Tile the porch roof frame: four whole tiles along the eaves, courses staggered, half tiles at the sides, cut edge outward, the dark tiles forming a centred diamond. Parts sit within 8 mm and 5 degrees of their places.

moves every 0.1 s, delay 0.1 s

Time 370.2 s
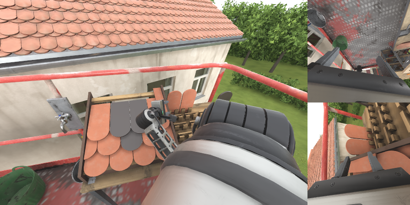C537 R519590364553539576514584447052e534606279 L368549192462593498473487405110e420507129 E447537

R520476538484507492500e453488542
R523480539483506494500e459482544
R528485541483504496500e475478547
R532490541482502498500
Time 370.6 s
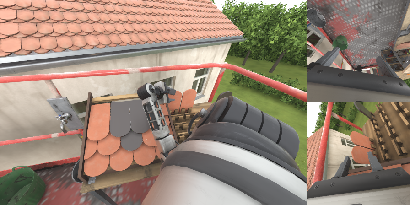C537 R527580380565548559516567427052e515601298 L368549192462593498473487405110e420507129 E447537

R536494539482501500500
R538498537482500502500
R539502534482499503500
R539505531482498504500
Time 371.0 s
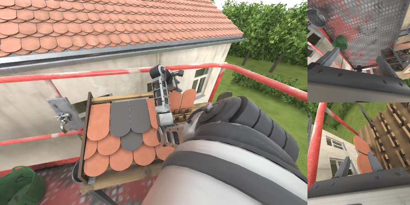C537 R542577396566562542514545412052e514590318 L368549192462593498473487405110e420507129 E447537

R539508527482497504500
R538510523482496505500
R535512519483496504500
R530512514485496503500
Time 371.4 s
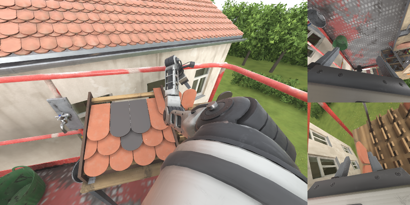C537 R558580408560576525515520403052e521577333 L368549192462593498473487405110e420507129 E447537

R521512509488497502500
R513510504491498501500
R506506502495499500500
hold
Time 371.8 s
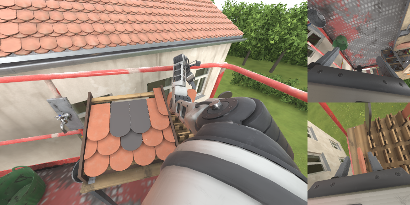C537 R567585412556582512519502402052e528569339 L368549192462593498473487405110e420507129 E447537

hold
hold
R500518500
R500535500
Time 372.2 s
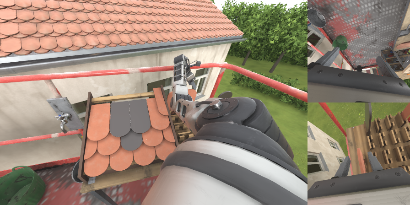C537 R568586412556582512519501402052e528568339 L368549192462593498473487405110e420507129 E447537

R500537500
R500527500
R500514500
hold
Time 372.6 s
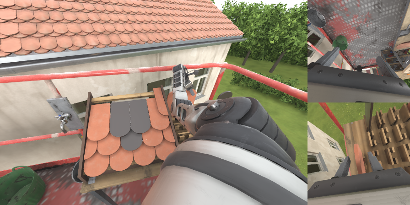C537 R568600412557582511519500402052e529573336 L368549192462593498473487405110e420507129 E447537

hold
R500500500500500500460
R500500500500500500460
R500500500500500500465
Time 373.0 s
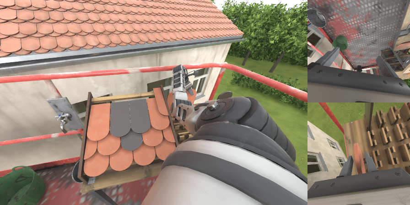C537 R568600412556582511519500402035e529573336 L368549192462593498473487405110e420507129 E447537

hold
R500498500
R500489500
R500477500
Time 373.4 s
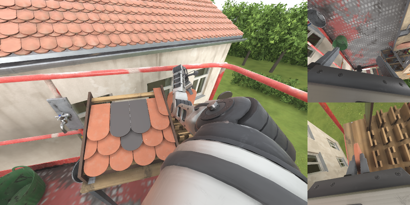C537 R568600412556582511519500402010e529573336 L368549192462593498473486405110e420507129 E447537

R501465500
R500459499501500500500e496487507
R498460498507500499500
R496462496514500498500
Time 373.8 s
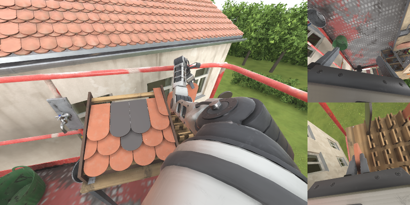C537 R568586412556582512519502402010e528569339 L368548192462593498473486405110e420507129 E447537

R493463492517501497500
R490461489518502496500
R486461486518502496500
R483462483518502496500
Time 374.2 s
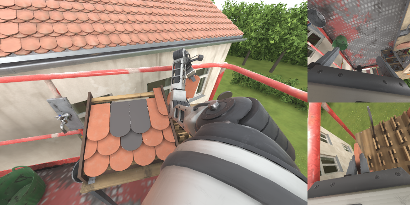C537 R564570408560574531519525405010e525574335 L368548192462593498473486405110e420507129 E447537

R480464481518503496500e480511489
R477466479518503496500e473511487
R474469477518503496500e469510484
R472471476519503496500e469511481
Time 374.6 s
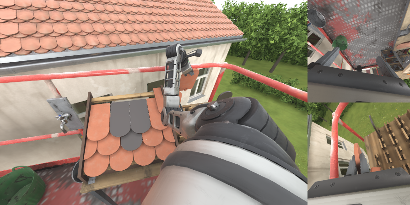C537 R555556400565560546518548414010e518579331 L368548192462593498473486405110e420507129 E447537

R469474475519503496500
R466478473519503497500
R463482472519502498500
R461486472519501498500
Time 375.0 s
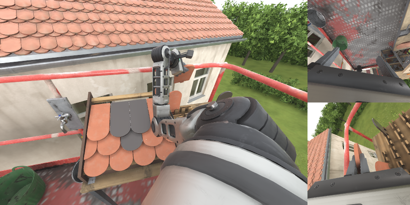C537 R542546389570543557517568429010e507584322 L368549192462593498473486405110e420507129 E447537

R459491471519501498500
R458497471519500499500
R457503472519499500500
R457509473519498501500
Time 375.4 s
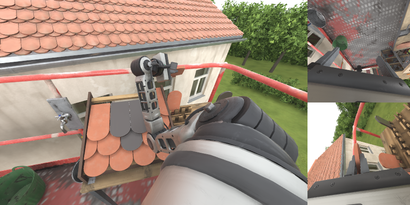C537 R524543376571525566518584449010e503591311 L368549192462593498473486405110e420507129 E447537

R458516474519496502500
R460522476519495503500
R464528480517493505500e522517469
R468533484516491506500
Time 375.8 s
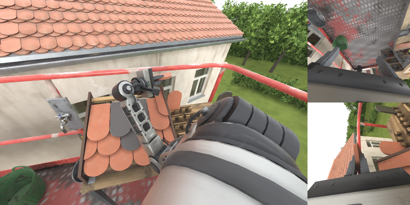C537 R507551365566509575516595475010e506599295 L368549192462593498473486405110e420507129 E447537

R474538488514490507500
R479541492512489508500
R485540496510488508500
R490538498508488507500
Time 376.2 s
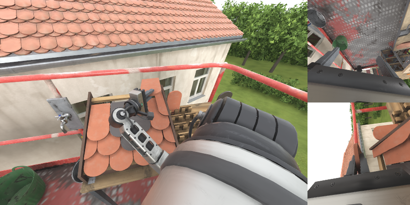C537 R496568361553501585508600494010e518605283 L368549192462593498473486405110e420507129 E447537

R495533500505490506500
R499526500503493505500
R501513500
R501503500502499501500
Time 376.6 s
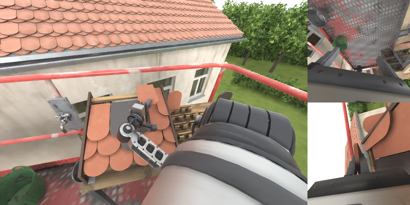C537 R494581361541500591500600500010e530606278 L368548192462593498473486405110e420507129 E447537

hold
hold
hold
R500498500503500501500
R499503501
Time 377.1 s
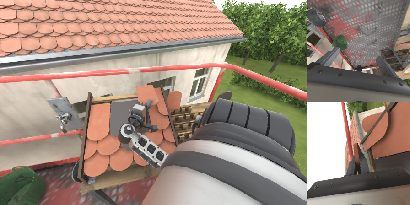C537 R494581361540500592500600500010e531606277 L368549192462593498473487405110e420507129 E447537

R497510504503500501500
R496514505503500500500
R498514505
R501512502
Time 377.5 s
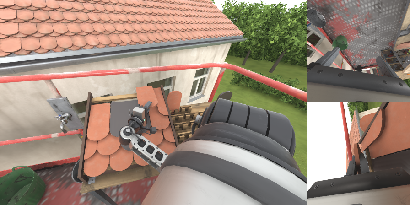C537 R493586362540498591500600503010e532606278 L368549192462593498473486405110e420507129 E447537

R503509499
R503506498500500501540e505500501
R501502499500500500540
R500499500501500500540
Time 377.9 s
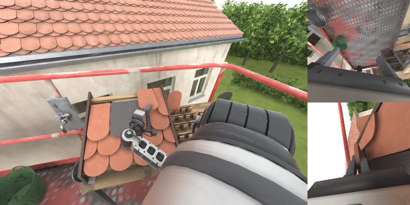C537 R494590362540499592499600502027e533606278 L368548192462593498473487405110e420507129 E447537

hold
hold
hold
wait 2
R500508502492500498500
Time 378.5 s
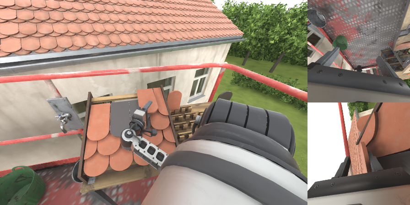C537 R494590363540498592499600503052e534606278 L368548192462593498473487405110e420507129 E447537

R500516502484501496500
R501517494481501496500
R503515484481500497500
R505514476482500497500
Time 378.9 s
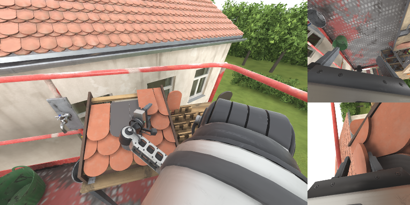C537 R494596361541516590504598481052e531606276 L368548192462593498473486405110e420507129 E447537

R507512476482500496500
R515500491485501496500
R525487509489502495500
R533481522491503495500
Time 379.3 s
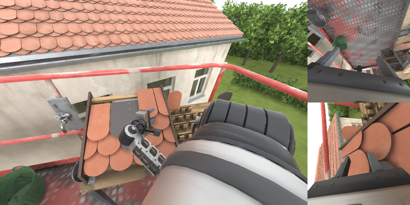C537 R500598355543534584509591459051e530606270 L368549192462593498473487405110e420507130 E447537

R539480526491504495500e502500526
R542480527490504495500e503498531
R543482528490504496500
R544484527490505496500
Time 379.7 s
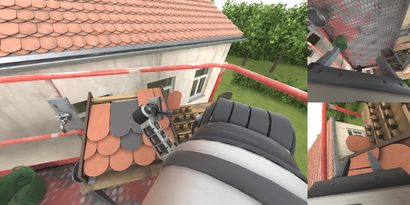C537 R516590366550542576513583445051e530606280 L368549192462593498473487405110e420507129 E447537

R545486526489505496500
R545487526488504497500
R545488526489504498500
R546489524489504498500e498490531
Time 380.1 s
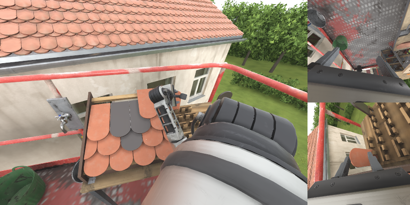C537 R533584376556550566512573433051e532604294 L368549192462593498473487405110e420507129 E447537

R547491523488504498500e498488530
R548493522487503499500e507485532
R549495521487503499500
R549496520488503500500
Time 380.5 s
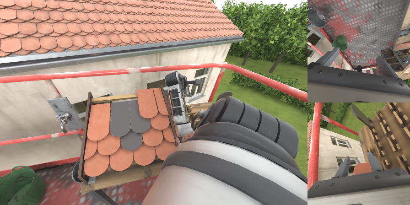C537 R556580388561561551509558419051e533598308 L368549192462593498473487405110e420507129 E447537

R549497519488502500500
R550498518487501500500
R551499517487501500500
R551501515487500501500
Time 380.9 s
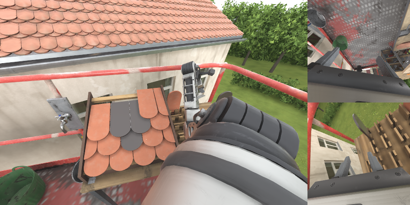C537 R578579396562570536507541409051e542589320 L368549192462593498473487405110e420507129 E447537

R551502513487499501500
R552503512487498501500
R553505510488497501500
R553507509488496500500
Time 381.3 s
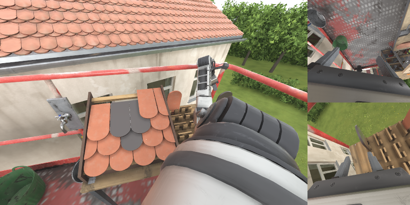C537 R600580401559577523507523403051e552578328 L368549192462593498473487405110e420507129 E447537

R552507507488495500500
R549507505489494500500
R544508503491494500500
R534509502493495499500
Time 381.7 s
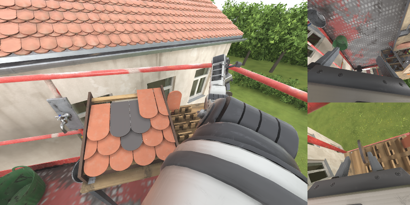C537 R619583404557581515514508401051e562564333 L368549192462593498473487405110e420507129 E447537

R523508500495496499500
R512505500497497499500
R504502500499499499500
R501500500
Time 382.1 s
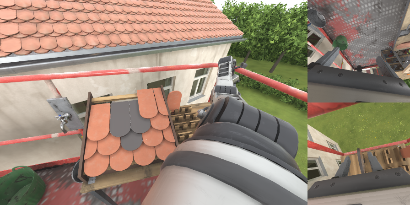C537 R630586404556582512520500402051e567555334 L368549192462593498473487405110e420507129 E447537

hold
hold
hold
R500518501
R500535501
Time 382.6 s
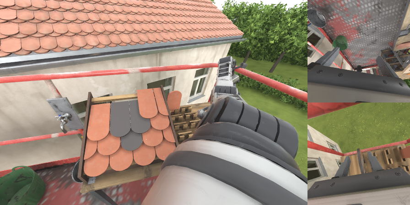C537 R630586404557582512520501402051e567555334 L368549192462593498473487405110e420507129 E447537

R500537500
R500526500
R499514500
hold
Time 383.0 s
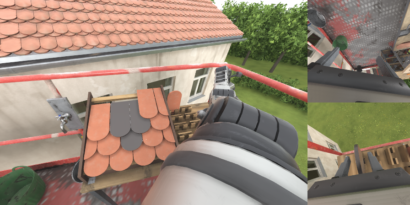C537 R630600404556582511519500402051e566558334 L368549192462593498473487405110e420507129 E447537

hold
R500500500500500500460
R500500500500500500460
R500500500499500500460
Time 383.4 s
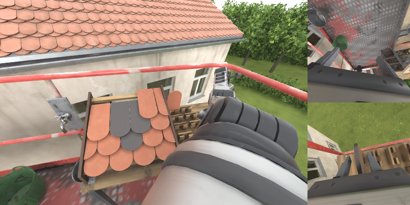C537 R630600404557582512520500402031e566559333 L368549192462593498473487405110e420507129 E447537

R500500500499500500484
R500498499
R500489499
R500477500
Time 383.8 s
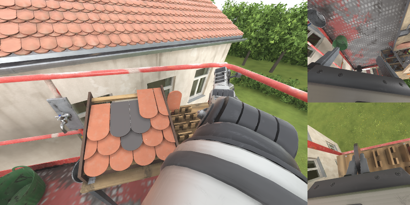C537 R629600404556582511520500402010e566558334 L368549192462593498473486405110e420507129 E447537

R501464500
R499457500502501500500
R495453501506503499500
R488451502512505499500e494508500
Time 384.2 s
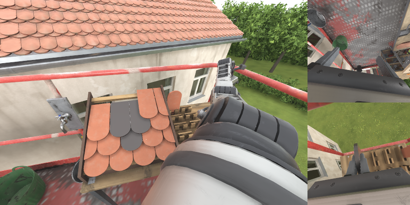C537 R629586404556582512519501402010e567556334 L368548192462593498473486405110e420507129 E447537

R478451500516506498500
R470453497517507496500
R463459493517507495500
R457465491518506496500
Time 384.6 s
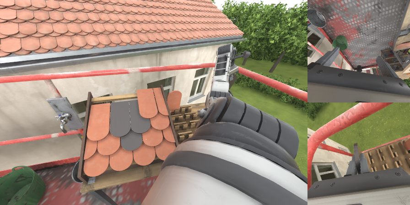C537 R619566404561575524510523403010e563561334 L368548192462593498473486405110e420507129 E447537

R453471490518505496500
R451474489518503495500
R449479487517502495500
R448483486517501495500
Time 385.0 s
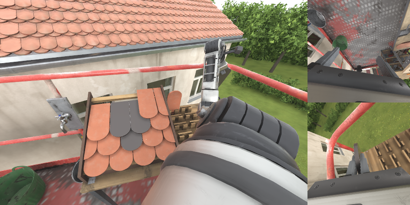C537 R599554399567563539507546412010e556572331 L368548192462593498473486405110e420507129 E447537

R448487485517500496500
R447489485517498496500e480523487
R446492484516498497500e467524487
R446494484516497497500e453526485
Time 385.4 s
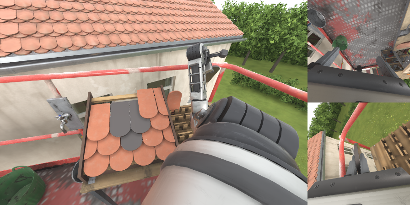C537 R577549392570549552511565425010e549582326 L368548192462593498473486405110e420507129 E447537

R446496484516497497500e448526480
R445498483515496498500e460523477
R445500483515496499500
R446502483515495499500
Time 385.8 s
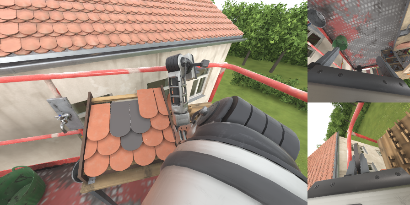C537 R554548385569534564517579441010e530592318 L368549192462593498473486405110e420507129 E447537

R447504483514495499500
R446506483514495500500
R446508483514494501500
R446510483513494501500
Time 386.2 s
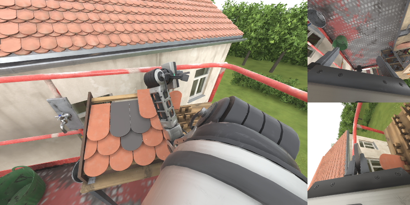C537 R531551378564520574520589458010e524598308 L368548192462593498473486405110e420507129 E447537

R447511483513494502500
R447513483512494503500
R447515483512493503500
R447517483512493504500e495504483
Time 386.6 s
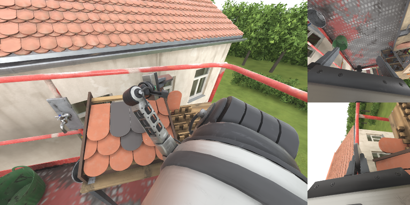C537 R509556370557509582520595476010e520602297 L368548192462593498473486405110e420507129 E447537

R448519483511494505500e494503486
R450521483510494506500
R451523483509494506500
R452525484508494507500
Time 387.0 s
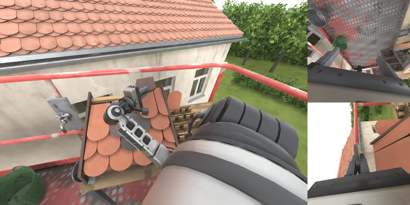C537 R488565363549501587514599491010e516603290 L368549192462593498473486405110e420507129 E447537

R457526485507494508500
R463527487505494508500
R473526489504496507500
R482522492503498506500
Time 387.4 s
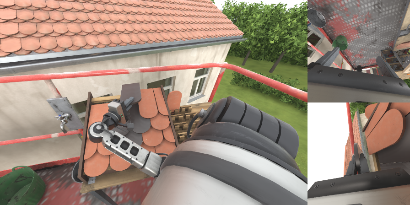C537 R470577357542499591504600499010e511603285 L368549192462593498473486405110e420507129 E447537

R492512496502499503500
R498503498501499501500
hold
R500498500
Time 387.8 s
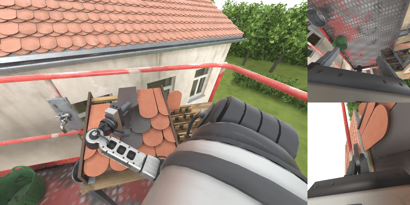C537 R467582355541500591500600500010e510603283 L368549192462593498473486405110e420507129 E447537

R500499501
R498505503503500500500
R496512505504500500500
R497515505
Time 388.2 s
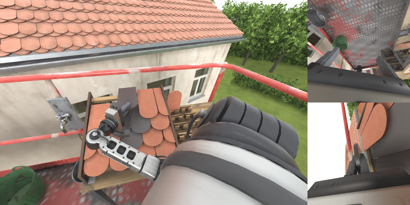C537 R466583356540499591500600501010e510603283 L368549192462593498473487405110e420507129 E447537

R500514504502500501500
R502511501
R503508499501500500540
R502504498501500500540
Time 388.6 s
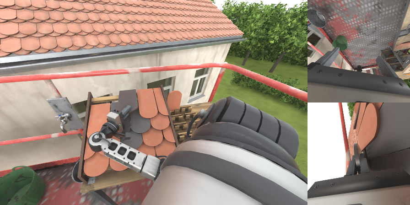C537 R466589357540498591500600502010e511603284 L368549192462593498473487405110e420507129 E447537

R501501499501500500538
hold
hold
hold
R500507502492500499500
